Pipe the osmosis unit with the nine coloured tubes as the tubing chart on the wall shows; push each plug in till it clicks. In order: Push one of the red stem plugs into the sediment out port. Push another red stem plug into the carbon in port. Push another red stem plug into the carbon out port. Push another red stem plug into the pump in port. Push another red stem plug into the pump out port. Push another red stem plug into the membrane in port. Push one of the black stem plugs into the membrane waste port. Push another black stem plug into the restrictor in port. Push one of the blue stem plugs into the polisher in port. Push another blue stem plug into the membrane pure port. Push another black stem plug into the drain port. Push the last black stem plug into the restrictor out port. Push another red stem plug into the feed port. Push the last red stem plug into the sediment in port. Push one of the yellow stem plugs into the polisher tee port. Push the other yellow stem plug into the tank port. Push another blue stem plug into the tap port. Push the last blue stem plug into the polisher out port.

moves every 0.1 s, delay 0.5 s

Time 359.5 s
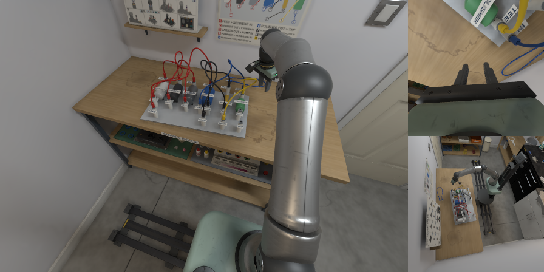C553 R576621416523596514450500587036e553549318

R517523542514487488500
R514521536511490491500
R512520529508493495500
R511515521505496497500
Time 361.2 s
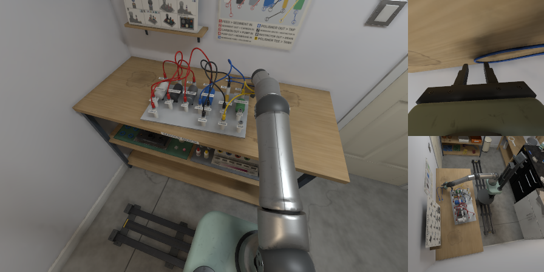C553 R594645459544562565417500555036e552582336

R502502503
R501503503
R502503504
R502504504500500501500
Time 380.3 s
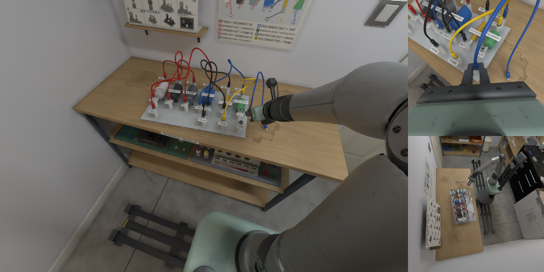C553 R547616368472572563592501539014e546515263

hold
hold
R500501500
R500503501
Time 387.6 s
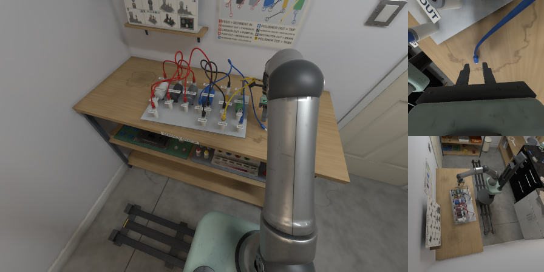C553 R574638378506596473557519580030e545545315

hold
hold
R501500500500500501470
hold
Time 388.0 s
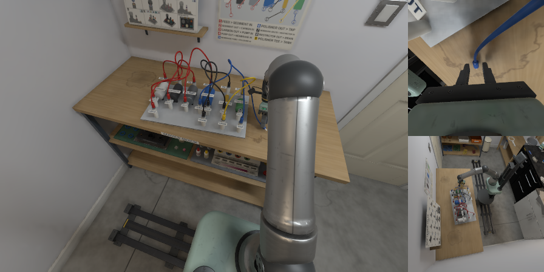C553 R575646376506596474557518580030e546546316

R500500500500500500500
hold
hold
hold
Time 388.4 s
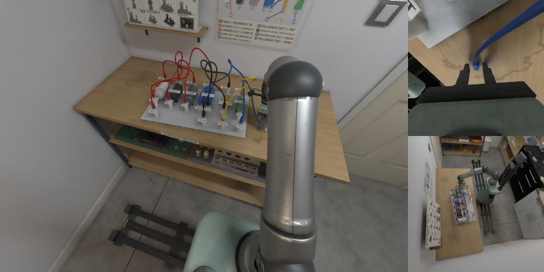C553 R575648376506596474557518580030e546546317

R500487501
R500474502
R499461502501500501500
R498455502502500502500
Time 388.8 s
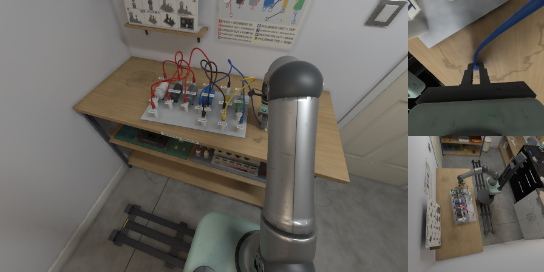C553 R575648376506596474556518581013e546546317

R495450498507501508500
R490450494512503514500e509469463
R487451491516504517500e509467456
R483454491518504518500e510470453
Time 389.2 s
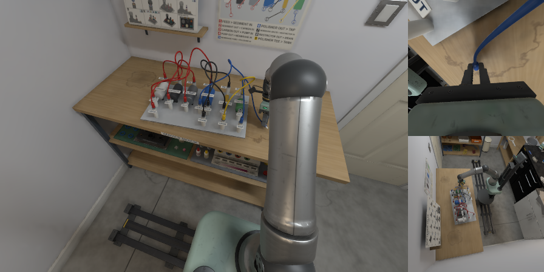C553 R575642376506597474556518581013e546544315

R480453491518504518500e507473452
R476454493518505517500
R472468503518506517500
R471485513519506517500
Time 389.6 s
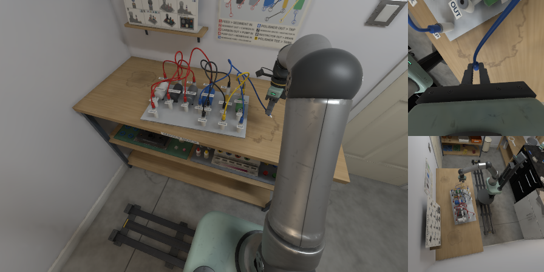C553 R572621375494599485556516581013e549534303

R472504524519506517500
R475518529518506517500
R480529529515505514500
R485533524512504511500
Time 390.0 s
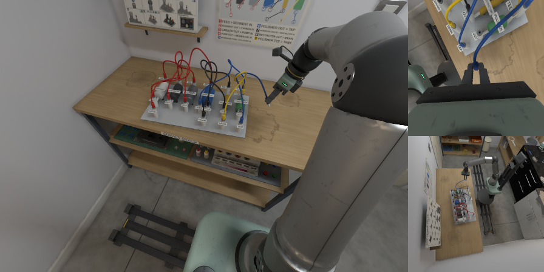C553 R564601372468594513558508581013e552521282

R489532516509503507500
R494530510505502504500
R497524504503501502500
R498519502
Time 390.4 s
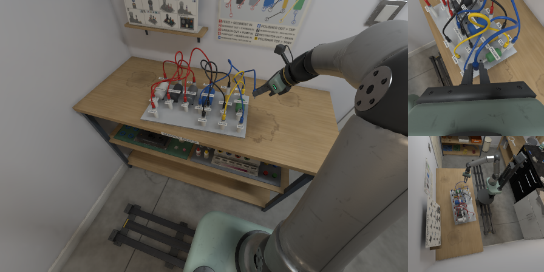C553 R551600381449576541564502577013e553520279

R499511500
hold
hold
hold
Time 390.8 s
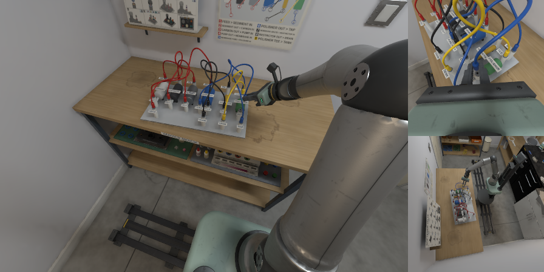C553 R546614388443563553568500574013e557524287

hold
hold
hold
hold
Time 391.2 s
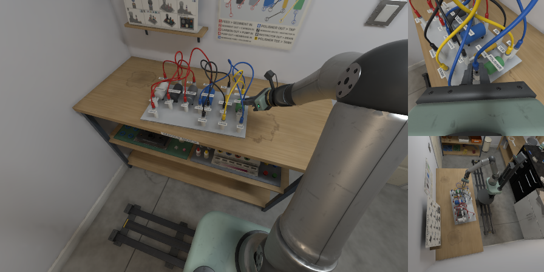C553 R546619389442562554568500573013e558526290

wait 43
R500502501500500501500
R500504501
R500505500
R499504500
R499504500501500501500
R499505500
R500505500
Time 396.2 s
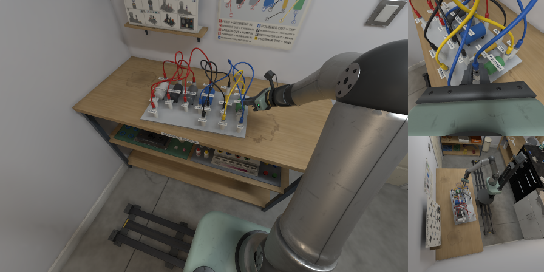C553 R546620389442561553568500573013e558526290

R500505500
R500505500
R500505500
R500505500
